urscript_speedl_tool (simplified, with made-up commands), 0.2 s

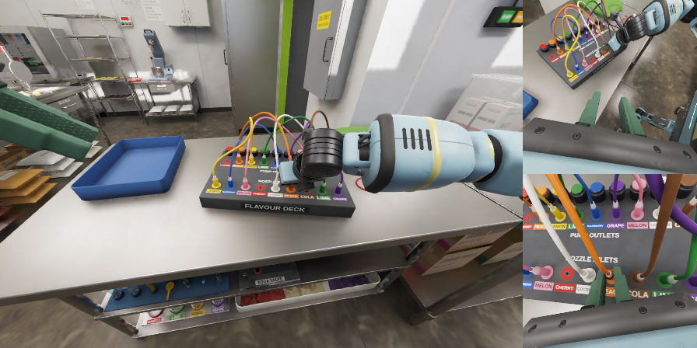R 91 327 396, -9 80 59, 99 -1 17, 14. L -204 86 178, 62 71 34, 48 0 -88, 32. Base. Head 0 37. Camera 1283, 0 60 80, 100 0 0

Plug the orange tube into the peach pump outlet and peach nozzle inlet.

right: speedl(in_tool([-0.035, -0.001, 0.049, 0.00, 0.00, 0.00]), a=5)
right: rq_move(254)
left: speedl(in_tool([0.000, 0.000, 0.000, 0.00, 0.00, 0.00]), a=5)
left: rq_move(180)
set_base([0.000, 0.000, 0.00])
set_head([0.00, 0.00])
